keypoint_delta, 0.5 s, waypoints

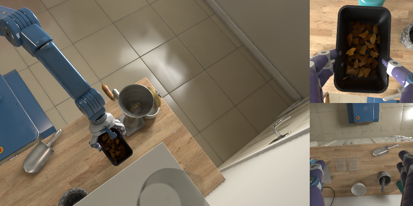R -509 874 273, -2 100 3, 80 0 60, 126, tips 0 -75 146, 12 74 147, -12 74 147. L -1 1119 292, 29 92 -26, -77 6 -63, 72, tips 0 47 145, 12 -43 146, -12 -41 147. Camera 1370, 14 92 37, 99 -15 0

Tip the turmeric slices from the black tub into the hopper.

R500500500501500500500500500 L523408559502511536493499495t500489499i500510499m500510499
